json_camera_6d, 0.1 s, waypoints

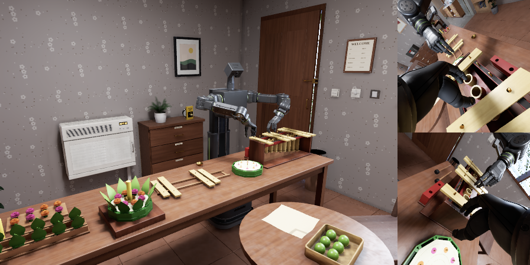R 365 22 1810, 3 97 25, 86 -15 49, 41, tips 13 12 105, 20 66 105, 5 66 106, -8 34 55, -18 33 49. L 551 -10 1912, 2 96 26, 87 -14 48, 42, tips 13 -12 105, 20 -67 105, 5 -67 105, -8 -34 55, -18 -33 50. Base. Camera 1488, -1 -97 -25
{"right": {"position": [0.365, 0.022, 1.810], "rotation": [-0.513, -0.199, 0.835, 0.858, -0.152, 0.491], "gripper": 0.041, "thumb": [0.013, 0.012, 0.105], "index": [0.020, 0.066, 0.105], "middle": [0.005, 0.066, 0.106], "ring": [-0.008, 0.034, 0.055], "little": [-0.018, 0.033, 0.049]}, "left": {"position": [0.551, -0.010, 1.912], "rotation": [-0.500, -0.220, 0.838, 0.866, -0.144, 0.479], "gripper": 0.042, "thumb": [0.013, -0.012, 0.105], "index": [0.020, -0.067, 0.105], "middle": [0.005, -0.067, 0.105], "ring": [-0.008, -0.034, 0.055], "little": [-0.018, -0.033, 0.050]}, "base": [0.000, 0.000, 0.000]}

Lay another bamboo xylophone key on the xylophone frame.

{"right": {"position": [0.315, 0.052, 1.787], "rotation": [-0.506, -0.208, 0.837, 0.862, -0.144, 0.486], "gripper": 0.042, "thumb": [0.013, 0.012, 0.105], "index": [0.020, 0.066, 0.105], "middle": [0.004, 0.067, 0.105], "ring": [-0.008, 0.034, 0.055], "little": [-0.018, 0.033, 0.050]}, "left": {"position": [0.502, -0.002, 1.882], "rotation": [-0.556, -0.217, 0.802, 0.831, -0.139, 0.538], "gripper": 0.041, "thumb": [0.013, -0.012, 0.105], "index": [0.020, -0.066, 0.105], "middle": [0.005, -0.066, 0.105], "ring": [-0.008, -0.034, 0.054], "little": [-0.018, -0.033, 0.049]}, "base": [0.000, 0.001, 0.000]}
